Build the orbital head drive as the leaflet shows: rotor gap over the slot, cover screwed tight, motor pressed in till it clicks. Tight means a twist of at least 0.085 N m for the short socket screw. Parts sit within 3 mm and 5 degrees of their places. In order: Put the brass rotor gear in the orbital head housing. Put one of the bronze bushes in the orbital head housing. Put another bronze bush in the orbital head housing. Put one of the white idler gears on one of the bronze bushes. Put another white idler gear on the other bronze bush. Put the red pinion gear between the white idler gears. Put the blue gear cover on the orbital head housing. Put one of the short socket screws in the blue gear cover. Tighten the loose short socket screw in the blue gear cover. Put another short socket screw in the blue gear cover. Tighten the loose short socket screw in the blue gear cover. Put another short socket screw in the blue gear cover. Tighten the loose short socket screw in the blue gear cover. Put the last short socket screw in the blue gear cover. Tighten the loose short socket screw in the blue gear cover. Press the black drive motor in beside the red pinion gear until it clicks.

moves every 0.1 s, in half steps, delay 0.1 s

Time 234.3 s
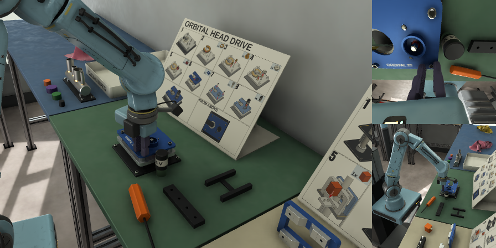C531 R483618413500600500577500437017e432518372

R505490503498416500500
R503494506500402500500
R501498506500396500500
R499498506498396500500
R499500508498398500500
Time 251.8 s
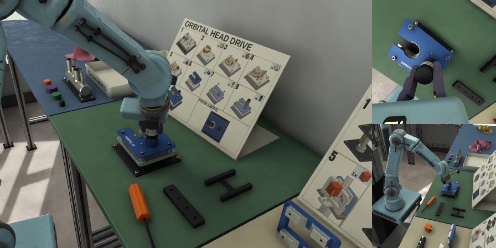C531 R491610425505592540599500486033e437515363

hold
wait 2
R500492498
R502480498
R502456500
R498436500
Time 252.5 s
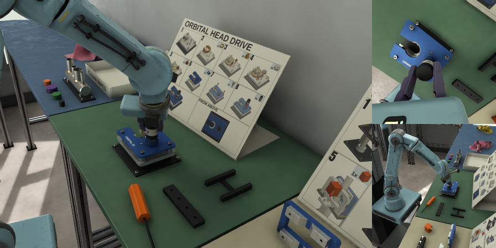C531 R491607425505592540599500486033e436515362

R489420492
R483414480
R473418468
R468428463500500500539
R470446466
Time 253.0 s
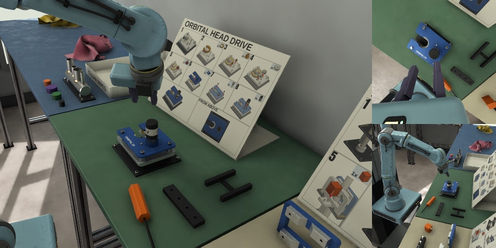C531 R486585420506592540599500486033e429512348

R478462477
R490482487
R497496496
R500500500
hold
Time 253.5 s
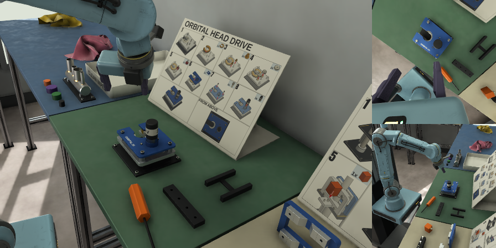C531 R483579415506592540599500486072e424511339

hold
hold
hold
hold
hold
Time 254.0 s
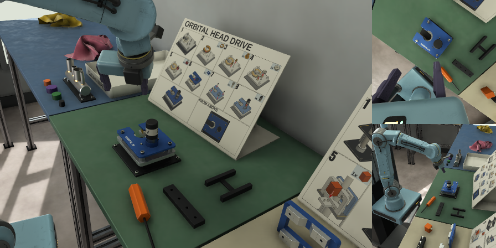C531 R483578415506592540599500486072e424511339

hold
hold
hold
hold
hold
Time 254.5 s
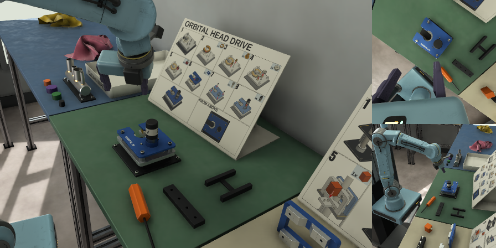C531 R483578415506592540599500486072e424511339

done
